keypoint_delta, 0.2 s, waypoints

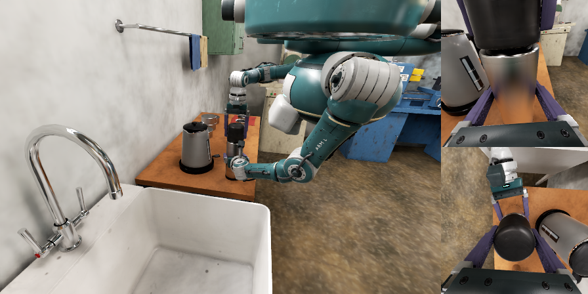R 72 337 805, 0 100 0, -97 0 23, 72. L 72 448 823, -6 26 96, 100 0 6, 74. Camera 1357, 1 44 90, 100 -2 0

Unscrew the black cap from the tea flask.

R500502500491500504509500496 L500500500490501499509500500
